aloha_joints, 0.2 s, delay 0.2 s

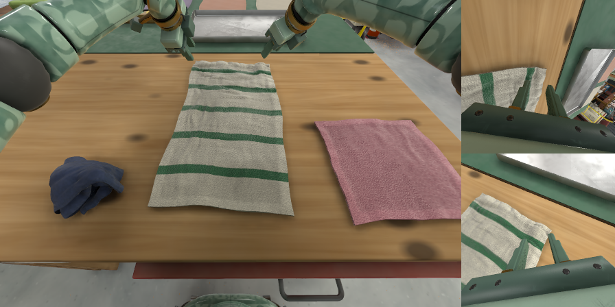R joints 119 20 -97 55 109 -63 15, 813 -122 887, 55 27 -79, 59 -80 14, 41. L joints 113 14 -82 47 -125 77 -85, 820 125 882, 53 -16 -83, 83 -9 55, 33. Torso joints 126. Base. Head 0 54. Camera 245 0 1144, 58 0 -81, 0 -100 0
[1.972, 0.247, -1.436, 0.827, -2.190, 1.350, -1.487, 0.30, 2.071, 0.344, -1.685, 0.964, 1.896, -1.107, 0.267, 0.37, 0.126, 0.000, 0.000, 0.000, 0.001, 0.951]

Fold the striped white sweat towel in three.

[2.002, 0.252, -1.445, 0.828, -2.083, 1.551, -1.560, 0.33, 2.049, 0.376, -1.590, 0.994, 2.087, -1.303, 0.001, 0.37, 0.126, 0.000, 0.000, 0.001, 0.002, 0.951]
